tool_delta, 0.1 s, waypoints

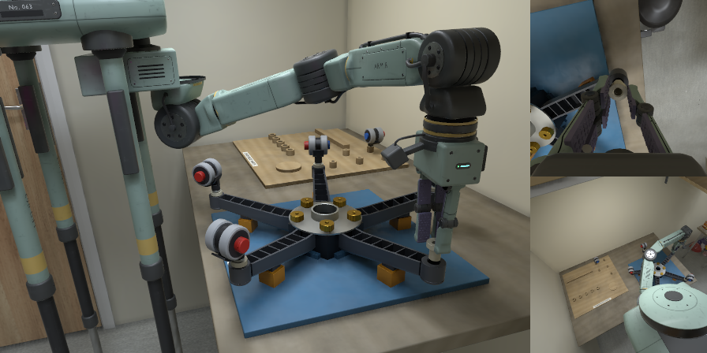R 232 289 496, 0 100 0, 7 0 -100, 23. Base. Camera 419, -2 35 94, 100 6 0

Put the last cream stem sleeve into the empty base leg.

R500500503499500501477 B500500500
